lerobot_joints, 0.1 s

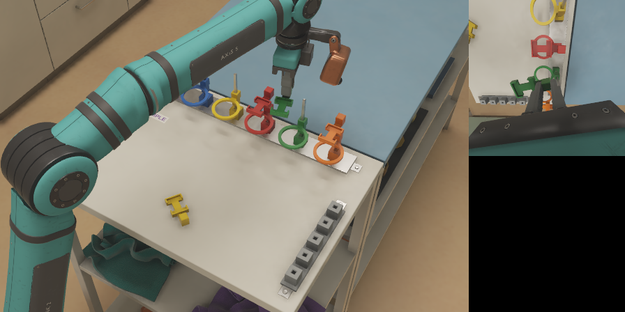R joints -5 14 73 0 93 60, 792 62 200, -1 0 -100, 82 57 -1, 16. Camera 101 -671 1089, 40 54 -74, 80 -60 -1
{"j1.pos": -4.8, "j2.pos": 13.8, "j3.pos": 73.5, "j4.pos": -0.1, "j5.pos": 92.9, "j6.pos": 59.8, "grip.pos": 15}

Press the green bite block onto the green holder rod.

{"j1.pos": -3.6, "j2.pos": 17.6, "j3.pos": 67.7, "j4.pos": 0.0, "j5.pos": 94.9, "j6.pos": 71.6, "grip.pos": 0}
